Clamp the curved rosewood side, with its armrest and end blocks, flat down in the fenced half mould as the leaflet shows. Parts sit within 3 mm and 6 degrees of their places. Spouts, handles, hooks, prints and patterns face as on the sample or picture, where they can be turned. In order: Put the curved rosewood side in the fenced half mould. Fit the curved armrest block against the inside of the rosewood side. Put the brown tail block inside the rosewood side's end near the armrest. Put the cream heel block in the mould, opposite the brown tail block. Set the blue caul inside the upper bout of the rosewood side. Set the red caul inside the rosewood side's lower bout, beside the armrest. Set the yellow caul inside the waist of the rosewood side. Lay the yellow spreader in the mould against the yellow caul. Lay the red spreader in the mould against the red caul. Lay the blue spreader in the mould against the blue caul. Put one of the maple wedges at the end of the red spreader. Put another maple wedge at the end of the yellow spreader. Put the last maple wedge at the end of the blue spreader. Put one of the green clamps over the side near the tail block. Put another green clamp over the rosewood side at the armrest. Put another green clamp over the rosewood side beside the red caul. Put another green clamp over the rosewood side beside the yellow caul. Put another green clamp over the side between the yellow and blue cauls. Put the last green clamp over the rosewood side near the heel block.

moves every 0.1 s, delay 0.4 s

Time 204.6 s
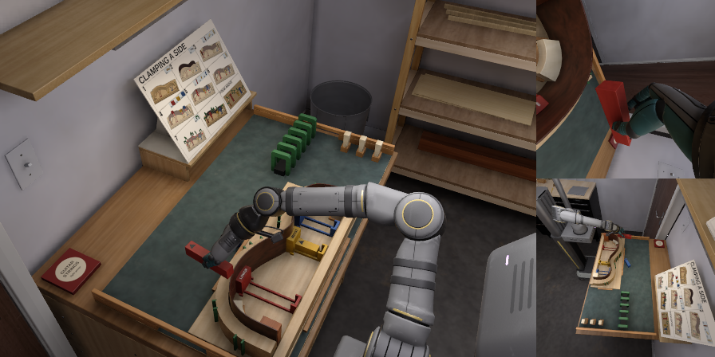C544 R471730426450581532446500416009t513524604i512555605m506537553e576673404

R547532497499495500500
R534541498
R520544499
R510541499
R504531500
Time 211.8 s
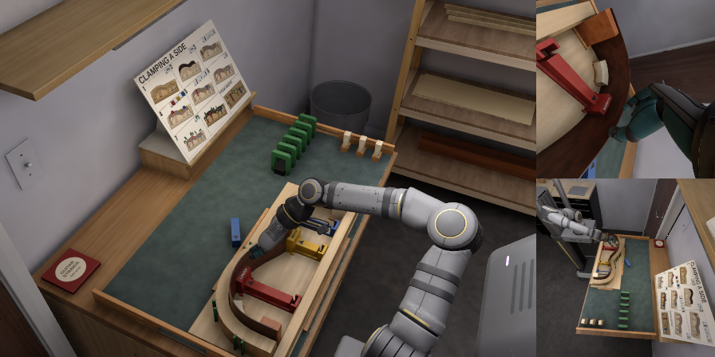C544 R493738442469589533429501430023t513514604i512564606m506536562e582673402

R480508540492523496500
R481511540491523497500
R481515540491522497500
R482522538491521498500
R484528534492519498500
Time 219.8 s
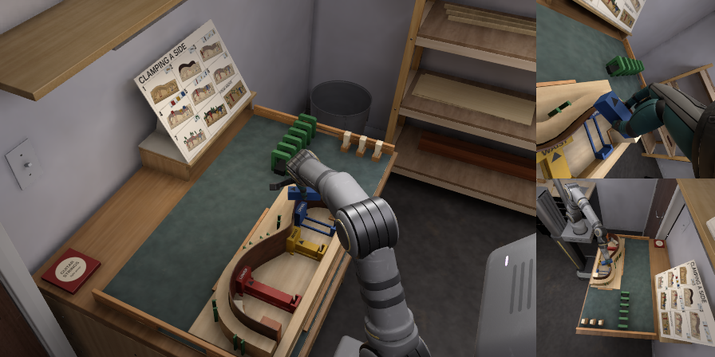C544 R527731481515599498510500599009t514525604i515556605m506538553e539655385

R515534502500515500500
R510538501500510500500
R505538501500506500500
R502530500
R500520500t500520493i502481493
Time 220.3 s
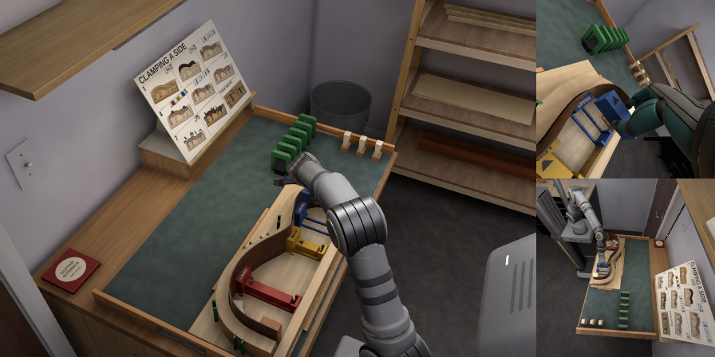C544 R535739481514599493540500592009t516525605i514556605m506538553e535659390

R500511500
R500505500
hold
Rt499519493
hold
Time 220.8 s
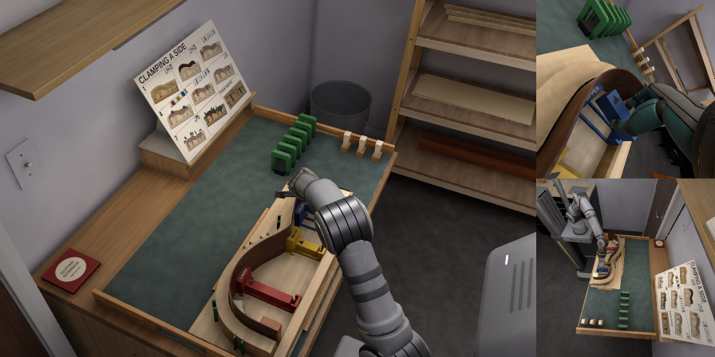C544 R536750482514599493545500589009t517525605i512555605m506538553e532663394

R500500500
hold
hold
hold
R500499500500499500500t499519493
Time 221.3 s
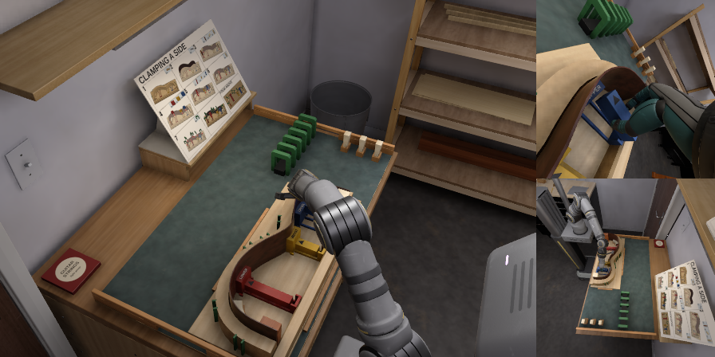C544 R536751482514599493545500590009t516525605i512555605m506538553e532664394

R499499500499498500500
R499499501498496500500
R498499502497494500500
R498499503497492500500
R497499503497492501500
R498499502497493501500
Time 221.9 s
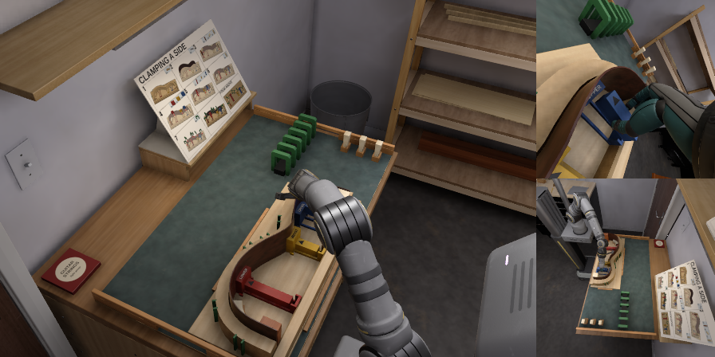C544 R536751482514599492543501590009t514525605i512555605m506538553e532663394

hold
R499501501499497500500
R499503500499499500500
R499504501498500500500t499519493
R499504501497500501500
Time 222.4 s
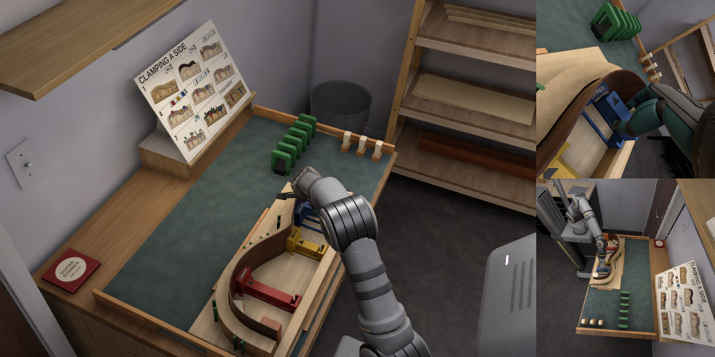C544 R536751482514598489534505594009t514525605i512555605m506538553e535663395

R499505502496500502500
R499507501495500503500
R500509501494500503500
R501512501493500504500
R501515501492500504500
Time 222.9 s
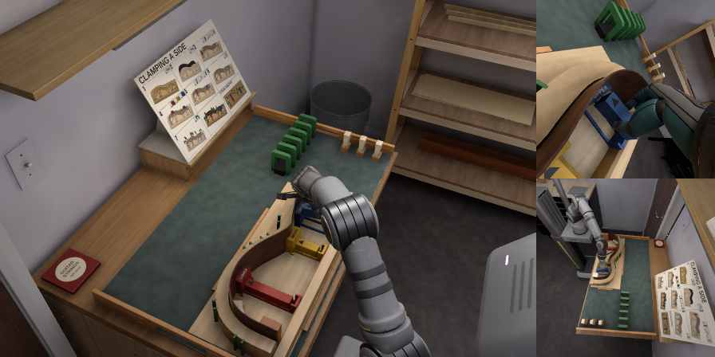C544 R535752483514598487533508594009t512525604i512555605m506538553e535664397

R501517502491500505500
R501517502490500505500
R501515502491500505500
R501512501
R501509501t503520493
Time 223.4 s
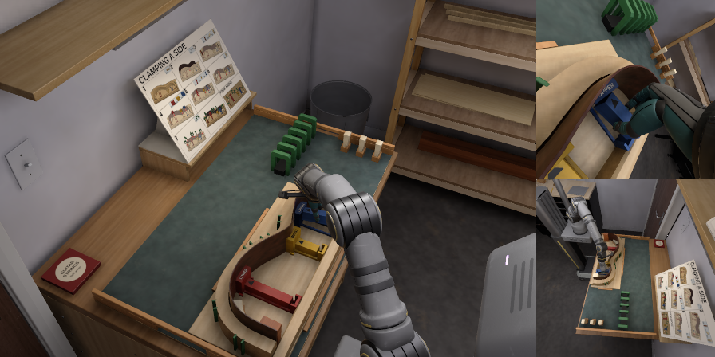C544 R535758483508597477532520593009t511525604i512555605m506538553e539668401

R501505503
R502504503501500499500
R501504502506500497500
R499505499512500494500
R497506496515500492500
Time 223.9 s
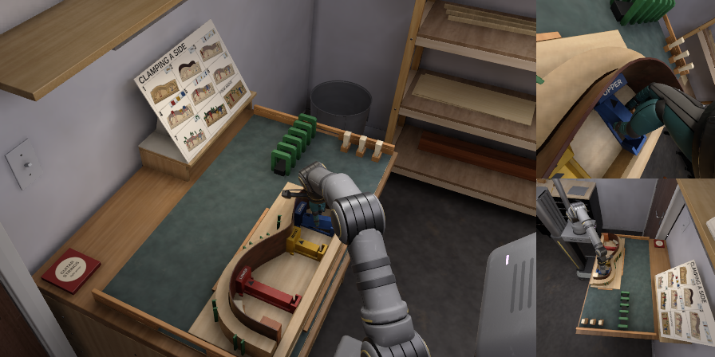C544 R536762483504595469531528591009t511524604i513555605m506538553e541672406

R496506495515500492500
R495506496512500494500
R495507497508499496500
hold
Rt506521493i503483494
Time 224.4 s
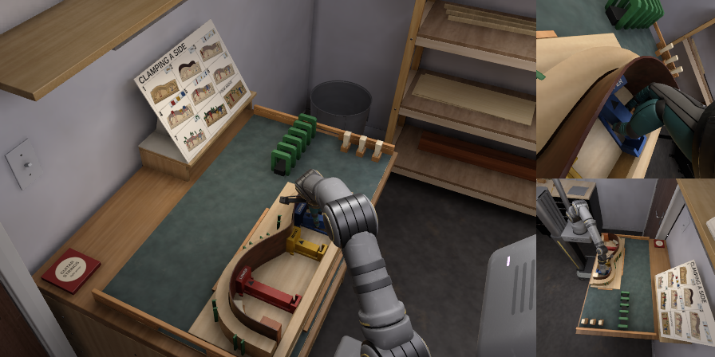C544 R536762484511598483533512594010t511523604i513554604m506538553e535670402

hold
R498505499500500500500
hold
hold
hold
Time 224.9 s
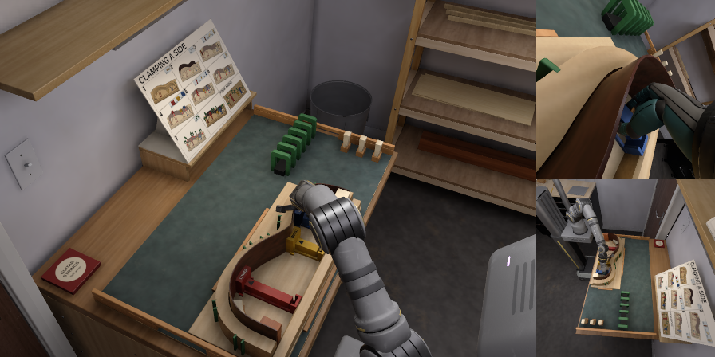C544 R535763483515598490533504594009t510524604i513554604m506538553e530670399

R498501499
R498496499
R498490499
R498484500
R500479500500503500500
R500479500500506500500
R501483499500509500500
R502489499499512500500
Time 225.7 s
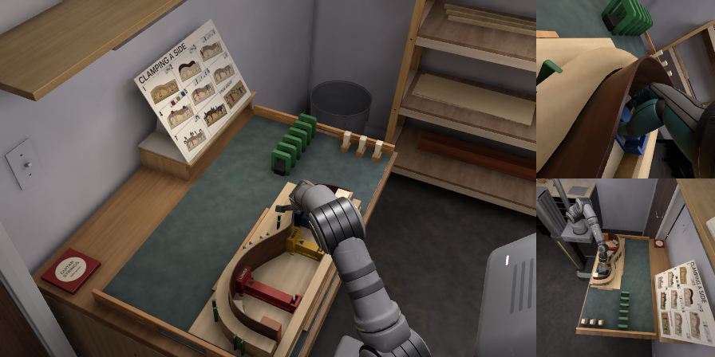C544 R535762483515598490533504594010t513524604i513555604m506538553e531668398

R502493499499512500500
R502496499499510500500
R501497499500507500500
hold
R500499500500502500500
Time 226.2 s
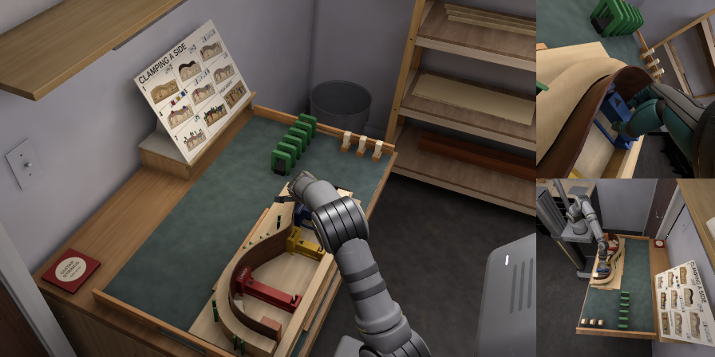C544 R535755483514598488542505590010t513524604i513555605m506538553e531667397

hold
hold
hold
hold
R499496501499494500500
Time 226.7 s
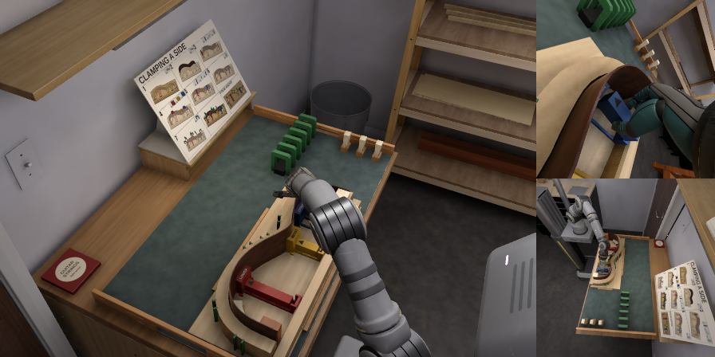C544 R536754482512598487550505587010t513524604i513555605m506538553e530667397

R499494502498489500500
R498495503497489500500
R498499502496493501500
R498503502496497502500
R499507501495499503500
R500510501494500503500
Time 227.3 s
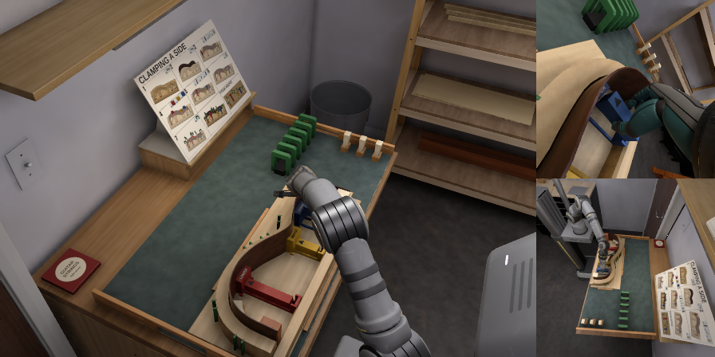C544 R536753483514598486542507590010t513524604i513555605m506538553e532666397

R501513501493500504500
R501515501491500504500
R501516501490500505500
R501517501490500505500
R501516501492500505500
